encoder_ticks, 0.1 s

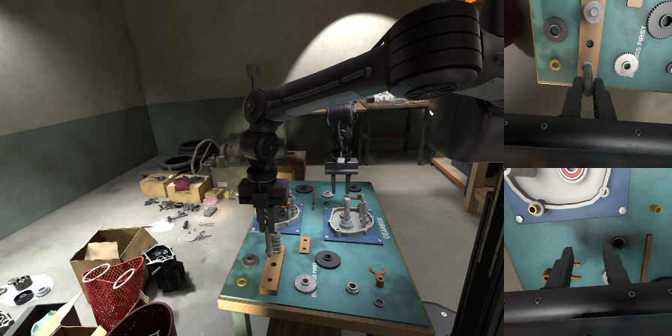R joints 95 34 -113 118 -70 -6 82, 374 -113 69, 0 0 -100, 100 1 0, 36. L joints 110 38 -122 79 -73 19 40, 569 275 157, 0 -1 -100, -100 0 0, 13. Torso joints 762. Base. Camera 439 776 508, 27 -90 -35, -96 -25 -10
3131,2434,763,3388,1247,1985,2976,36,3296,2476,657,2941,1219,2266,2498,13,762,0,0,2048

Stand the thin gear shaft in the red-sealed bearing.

3148,2479,731,3328,1272,2008,2871,36,3325,2452,673,3009,1207,2271,2582,7,761,0,0,2048
